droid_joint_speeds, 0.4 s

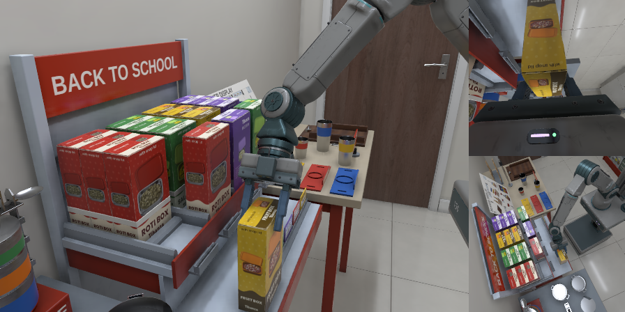R joints 2 37 17 104 42 37 -107, 572 219 130, 6 57 -82, -99 11 0, 54. Torso joints 542. Base. Camera 451 785 478, 27 -90 -35, -96 -28 -2

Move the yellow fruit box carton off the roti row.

[0.00, 0.01, 0.00, 0.00, 0.00, -0.01, -0.01, 0.41, 0.000, 0.000, 0.000, 0.000]
